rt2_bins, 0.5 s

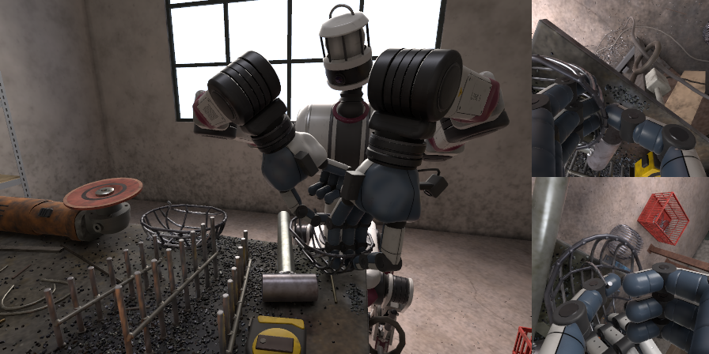R 709 -21 73, -36 43 -83, -55 62 56, 2, tips 0 -8 148, 23 11 109, 0 12 108, -23 11 109. L 808 41 38, 0 -15 -99, 83 54 -8, 2, tips 0 -6 133, 23 -32 149, 0 -25 147, -23 -27 148. Camera 1177 22 266, -92 -28 -28, -28 96 -1

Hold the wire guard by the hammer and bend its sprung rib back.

0 126 126 127 128 128 128 255 128 133 125 128 128 128 128 128 128 128 128 128 129 128 128 128 128 128 255 128 127 127 128 128 128 128 128 128 128 128 128
